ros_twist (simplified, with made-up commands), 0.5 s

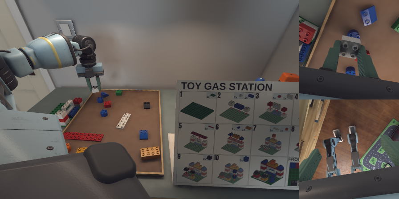R 339 -135 178, 0 0 -100, 0 -100 0, 110. L 317 707 91, -1 0 -100, 92 -38 -1, 30. Base. Head 53 34. Camera 182 71 425, 50 66 -57, 80 -60 0

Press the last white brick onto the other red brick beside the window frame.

right_twist: {linear: {x: 0.000, y: 0.000, z: 0.000}, angular: {x: 0.00, y: 0.00, z: 0.00}}
right_gripper: {position: 0.110}
left_twist: {linear: {x: -0.168, y: 0.042, z: 0.010}, angular: {x: -0.01, y: 0.00, z: -0.52}}
left_gripper: {position: 0.000}
cmd_vel: {linear: {x: 0.000, y: 0.000}, angular: {z: 0.000}}
head: {pan: 0.00, tilt: 0.00}
